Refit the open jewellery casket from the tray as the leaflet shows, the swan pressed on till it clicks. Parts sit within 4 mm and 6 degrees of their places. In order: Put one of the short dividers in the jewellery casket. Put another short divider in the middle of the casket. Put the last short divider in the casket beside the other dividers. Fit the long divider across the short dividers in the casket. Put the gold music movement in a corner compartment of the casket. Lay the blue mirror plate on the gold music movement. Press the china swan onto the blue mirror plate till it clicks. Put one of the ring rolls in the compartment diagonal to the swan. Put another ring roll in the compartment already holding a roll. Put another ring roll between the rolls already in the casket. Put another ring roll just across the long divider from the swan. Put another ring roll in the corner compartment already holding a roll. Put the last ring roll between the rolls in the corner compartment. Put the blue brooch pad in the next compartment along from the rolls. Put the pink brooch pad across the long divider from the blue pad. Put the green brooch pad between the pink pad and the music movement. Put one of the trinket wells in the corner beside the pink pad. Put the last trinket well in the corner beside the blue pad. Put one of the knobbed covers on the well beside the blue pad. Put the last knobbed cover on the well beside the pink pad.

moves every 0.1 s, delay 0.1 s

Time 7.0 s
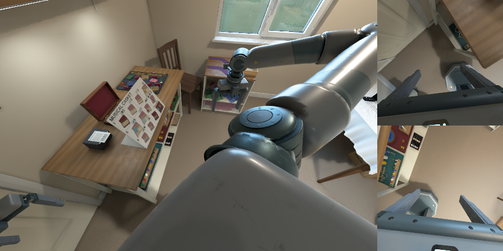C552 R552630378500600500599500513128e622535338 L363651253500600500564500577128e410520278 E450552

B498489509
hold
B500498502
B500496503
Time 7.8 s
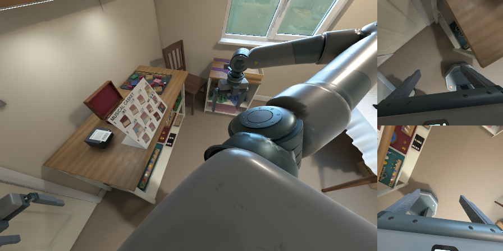C552 R552629379500600500599500513128e624535339 L364652254500600500564500577128e412519279 E450552

B499476517
B499473519
B499470521
B500467524
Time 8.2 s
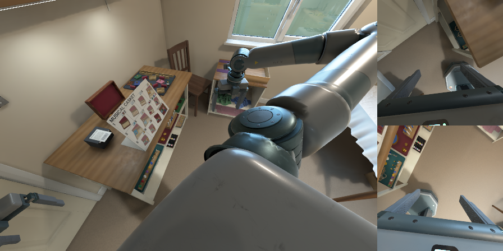C552 R552630379500600500599500513128e623535338 L363652253500600500564500577128e411520278 E450552

B500463527
B499460529
B499457531
B500454532
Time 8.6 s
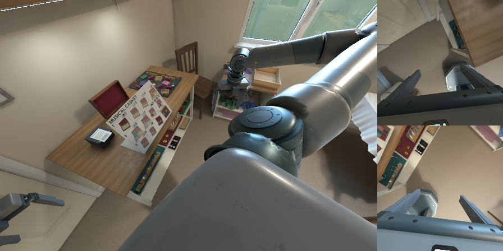C552 R552630379500600500599500513128e623535340 L363652253500600500564500577128e412520279 E450552

B500451534
B499449537
B499447539
B500444540
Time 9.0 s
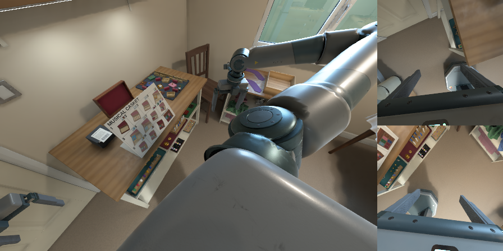C552 R552630379500600500599500513128e623535336 L363652253500600500564500577128e410520278 E450552

B500442541
B500441542
B500439543
B500437544
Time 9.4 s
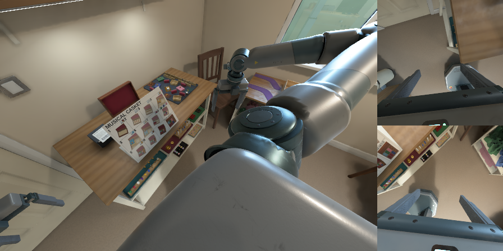C552 R552630379500600500599500513128e623535336 L363651253500600500564500577128e410520278 E450552

B500436545
B500436546
B500435547
B500434547
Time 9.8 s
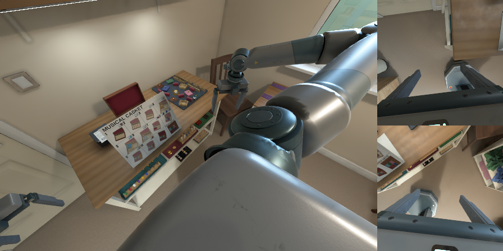C552 R552630378500600500599500513128e622535336 L363651253500600500564500577128e410520278 E450552

B500434547
B500434547
B500434547
B500435547
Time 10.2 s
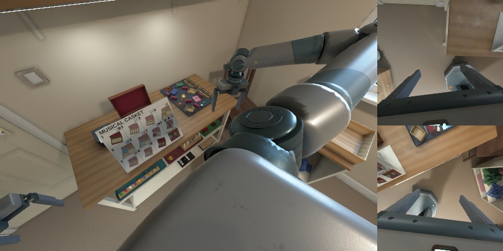C552 R552630378500600500599500513128e623535340 L363651253500600500564500577128e411520279 E450552

B500435547
B500436546
B500437545
B500438544
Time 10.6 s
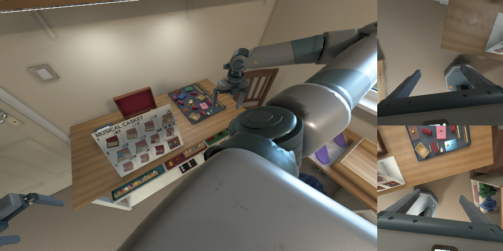C552 R552630378500600500599500513128e622535336 L363651253500600500564500577128e410520278 E450552

B500439543
B500441542
B500444540
B500446539
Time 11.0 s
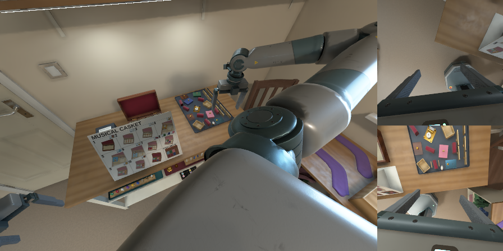C552 R552630378500600500599500513128e623535340 L363651253500600500564500577128e411520278 E450552

B500447538
B500450536
B499453533
B499455532
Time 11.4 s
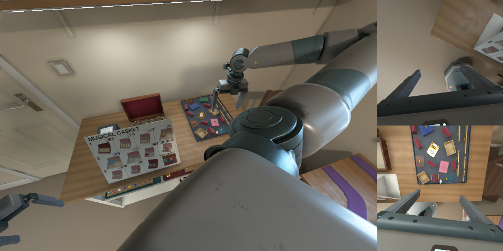C552 R552630378500600500599500513128e623535337 L363651253500600500564500577128e410520278 E450552

B499458530
B500461528
B500464525
B499468523
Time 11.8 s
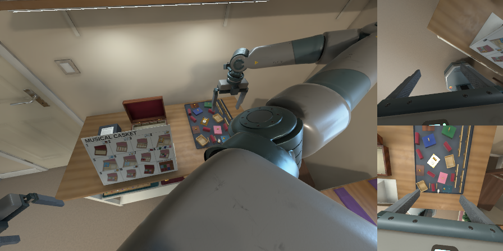C552 R552630378500600500599500513128e623535337 L363651253500600500564500577128e410520278 E450552

B499472521
B499475518
B500478515
B500481513
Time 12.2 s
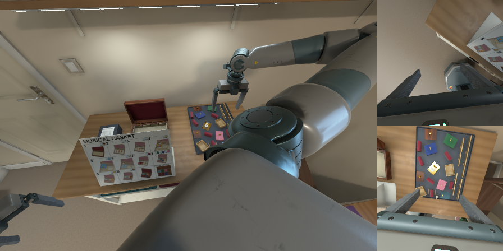C552 R552630378500600500599500513128e623535340 L363651253500600500564500577128e411520278 E450552

B500485511
B499489508
B499494505
B500497502
